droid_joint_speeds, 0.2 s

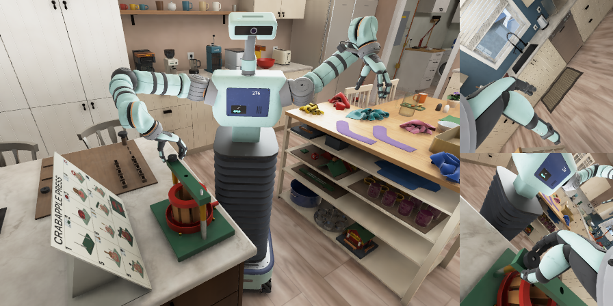R joints 92 76 -88 92 -69 100 54, 422 -261 213, 0 1 -100, -53 85 1, 42, tips 13 12 105, 18 67 106, 3 66 105. L joints 53 134 -19 122 140 -93 79, 312 390 423, 0 0 -100, -91 -42 0, 81, tips 13 10 103, 18 -89 104, 3 -90 105. Torso joints 332. Base. Camera 1145 -36 644, -87 -3 -49, -4 100 1

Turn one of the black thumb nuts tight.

[0.34, -0.60, -0.39, -0.46, -0.87, 1.44, -2.36, 0.47, 0.000, 0.000, 0.000, 0.000, 0.000, 0.000, 0.000, 0.000, 0.000, 0.00, 0.00, 0.00, 0.00, 0.00, 0.00, 0.00, 0.00, 0.000, 0.000, 0.000, 0.000, 0.000, 0.000, 0.000, 0.000, 0.000, 0.000, 0.000, 0.000, 0.00]
